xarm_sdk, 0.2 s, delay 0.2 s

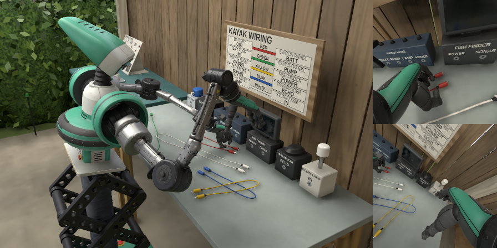R 390 -451 320, 0 0 -100, 100 0 0, 96, tips 15 -12 123, 21 106 124, 4 106 125, -13 107 122, -28 104 102. L 585 -115 29, 15 -34 -93, -91 -42 0, 13, tips 17 -27 106, 17 -66 108, 6 -44 74, -10 -40 66, -21 -39 60. Base. Camera -259 -1261 805, 43 80 -42, 88 -48 -1
right.set_servo_cartesian([389.8, -451.2, 319.9, -180.0, 0.0, 90.0])
right.set_gripper_position(850)
right.move_thumb(14.9, -11.9, 123.1)
right.move_index(21.1, 105.6, 124.2)
right.move_middle(3.9, 106.2, 125.3)
right.move_ring(-12.5, 106.7, 121.6)
right.move_little(-28.2, 104.3, 102.2)
left.set_servo_cartesian([585.4, -115.3, 29.4, 179.7, -21.9, -65.0])
left.set_gripper_position(113)
left.move_thumb(17.2, -27.3, 106.5)
left.move_index(17.3, -66.5, 107.6)
left.move_middle(6.1, -43.5, 74.3)
left.move_ring(-9.7, -40.5, 66.2)
left.move_little(-21.5, -39.0, 59.8)
base.move(0.0, 0.0, 0.0)

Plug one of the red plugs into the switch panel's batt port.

right.set_servo_cartesian([389.9, -451.7, 319.6, -180.0, 0.0, 90.0])
left.set_servo_cartesian([593.0, -132.4, 7.0, 179.8, -21.9, -65.4])
left.set_gripper_position(117)
left.move_thumb(16.8, -27.0, 106.4)
left.move_index(16.9, -67.0, 107.5)
left.move_middle(6.1, -43.6, 74.5)
left.move_ring(-9.7, -40.7, 66.1)
left.move_little(-21.3, -39.0, 59.8)
base.move(0.0, -0.2, 0.0)
